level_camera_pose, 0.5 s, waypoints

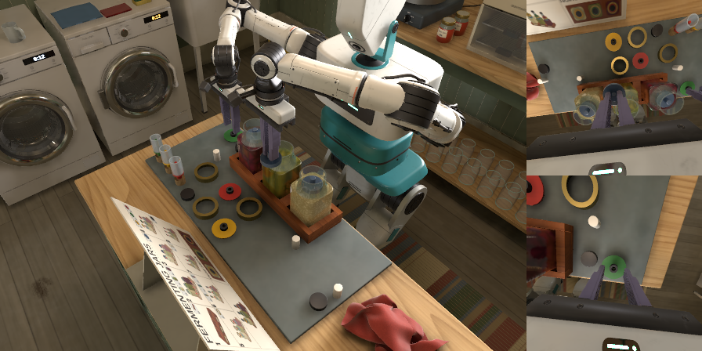R -135 879 1082, 0 100 0, -60 0 80, 45. L -5 711 764, 0 100 -1, -60 0 80, 14. Base. Camera 1824, -2 72 69, 100 3 0
R466720520500600500440500580045 L499678441500600499440500580014 B500500500

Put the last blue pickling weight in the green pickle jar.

L506675456500600500440500580000
